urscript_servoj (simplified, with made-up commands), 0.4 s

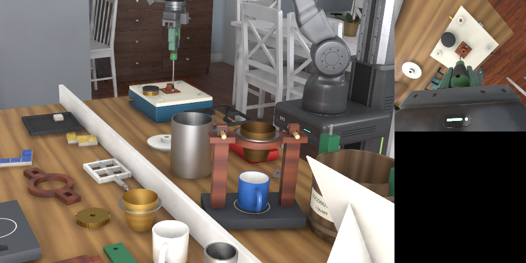R joints 36 34 77 0 69 -168, 443 -354 1018, 0 0 -100, -73 -68 0, 33. Torso joints 453. Base. Camera 1314 1323 1403, -47 -81 -34, -87 49 4
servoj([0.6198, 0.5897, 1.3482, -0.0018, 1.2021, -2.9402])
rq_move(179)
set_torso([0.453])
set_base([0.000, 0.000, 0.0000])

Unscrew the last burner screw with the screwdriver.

servoj([0.6226, 0.5793, 1.3537, 0.0014, 1.1969, -2.9090])
rq_move(202)
set_base([0.000, 0.000, -0.0001])
